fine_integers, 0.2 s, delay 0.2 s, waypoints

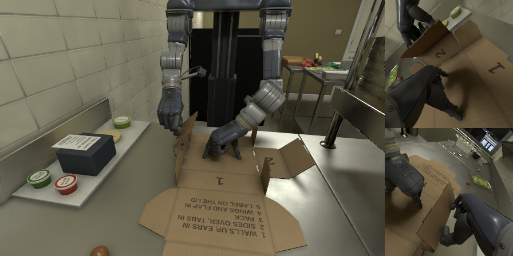R 545 -110 89, 0 11 -99, 100 9 1, 30, tips 16 16 107, 16 77 107, 6 44 74, -10 40 66, -22 39 60. L 552 34 13, 1 -1 -100, -15 99 -1, 70, tips 15 12 123, 15 -103 124, 6 -44 75, -10 -40 66, -22 -39 59. Base. Camera 1102 37 404, -87 -16 -46, -18 98 0
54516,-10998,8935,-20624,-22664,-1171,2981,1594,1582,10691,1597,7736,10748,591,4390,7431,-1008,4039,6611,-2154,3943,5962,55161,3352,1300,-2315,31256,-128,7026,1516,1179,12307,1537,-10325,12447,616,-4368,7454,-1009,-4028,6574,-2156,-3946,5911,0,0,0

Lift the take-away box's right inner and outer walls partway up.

53934,-13714,8739,-20469,-22597,-1216,3012,1549,1576,10671,1619,7801,10755,592,4402,7410,-1018,4048,6590,-2107,3971,5941,55110,3551,236,-2371,31336,0,5532,1413,-110,12609,1443,-9115,12676,618,-4363,7457,-1011,-4030,6578,-2131,-3946,5919,-40,-26,2
